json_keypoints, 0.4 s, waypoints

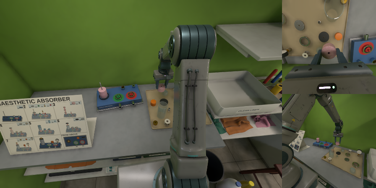R 583 -80 143, 0 0 -100, -5 100 0, 47. Base. Camera 2 138 723, 67 -10 -73, -15 -99 0
{"arm": {"points": [582.4, -79.7, 262.9, 584.3, -112.8, 142.9, 580.7, -46.3, 143.0]}, "base": [0.0, 0.0, 0.000]}

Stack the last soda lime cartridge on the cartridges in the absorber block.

{"arm": {"points": [601.9, 62.5, 303.1, 604.2, 34.9, 183.0, 600.1, 91.4, 183.2]}}
